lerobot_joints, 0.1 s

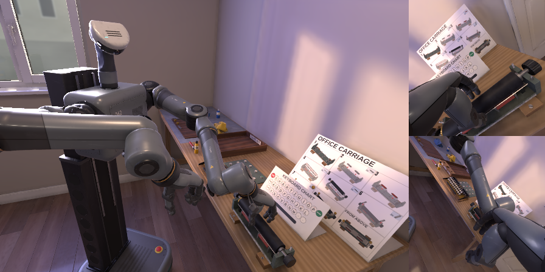R joints 48 111 -42 130 128 -50 -32, 459 -262 238, 0 -1 -100, 49 87 -1, 47, tips 17 15 123, 26 79 124, 6 79 124, -13 40 66. L joints 85 2 -90 49 57 -84 109, 673 -81 81, -1 3 -100, -78 -63 -1, 44, tips 16 -18 123, 26 -78 124, 6 -79 125, -13 -42 58. Torso joints 636. Base. Camera 623 -660 630, -25 88 -41, 95 29 5
{"right_j1.pos": 47.9, "right_j2.pos": 110.8, "right_j3.pos": -41.8, "right_j4.pos": 129.8, "right_j5.pos": 127.8, "right_j6.pos": -50.0, "right_j7.pos": -31.5, "right_grip.pos": 49, "right_thumb_x.pos": 17.1, "right_thumb_y.pos": 15.0, "right_thumb_z.pos": 123.3, "right_index_x.pos": 26.4, "right_index_y.pos": 78.6, "right_index_z.pos": 124.4, "right_middle_x.pos": 5.6, "right_middle_y.pos": 79.3, "right_middle_z.pos": 124.4, "right_ring_x.pos": -13.1, "right_ring_y.pos": 40.1, "right_ring_z.pos": 66.4, "left_j1.pos": 85.0, "left_j2.pos": 2.2, "left_j3.pos": -90.4, "left_j4.pos": 49.4, "left_j5.pos": 57.0, "left_j6.pos": -84.1, "left_j7.pos": 109.1, "left_grip.pos": 46, "left_thumb_x.pos": 16.4, "left_thumb_y.pos": -18.0, "left_thumb_z.pos": 123.0, "left_index_x.pos": 26.4, "left_index_y.pos": -78.1, "left_index_z.pos": 124.4, "left_middle_x.pos": 5.6, "left_middle_y.pos": -78.7, "left_middle_z.pos": 124.8, "left_ring_x.pos": -13.4, "left_ring_y.pos": -42.1, "left_ring_z.pos": 58.2, "t1.pos": 635.7, "forward.pos": 0.0, "left.pos": 0.0, "turn_left.pos": 0.0}

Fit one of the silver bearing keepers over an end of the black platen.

{"right_j1.pos": 47.9, "right_j2.pos": 110.8, "right_j3.pos": -41.8, "right_j4.pos": 129.8, "right_j5.pos": 127.8, "right_j6.pos": -50.0, "right_j7.pos": -31.5, "right_grip.pos": 50, "right_thumb_x.pos": 17.2, "right_thumb_y.pos": 14.8, "right_thumb_z.pos": 123.3, "right_index_x.pos": 26.0, "right_index_y.pos": 78.8, "right_index_z.pos": 124.4, "right_middle_x.pos": 5.6, "right_middle_y.pos": 79.2, "right_middle_z.pos": 124.3, "right_ring_x.pos": -13.2, "right_ring_y.pos": 40.2, "right_ring_z.pos": 65.9, "left_j1.pos": 86.3, "left_j2.pos": 4.5, "left_j3.pos": -88.7, "left_j4.pos": 53.2, "left_j5.pos": 57.2, "left_j6.pos": -86.5, "left_j7.pos": 109.3, "left_grip.pos": 48, "left_thumb_x.pos": 16.4, "left_thumb_y.pos": -15.4, "left_thumb_z.pos": 122.9, "left_index_x.pos": 26.1, "left_index_y.pos": -78.6, "left_index_z.pos": 124.4, "left_middle_x.pos": 5.6, "left_middle_y.pos": -79.0, "left_middle_z.pos": 124.8, "left_ring_x.pos": -13.5, "left_ring_y.pos": -40.1, "left_ring_z.pos": 65.2, "t1.pos": 635.7, "forward.pos": 0.1, "left.pos": 0.0, "turn_left.pos": 0.0}
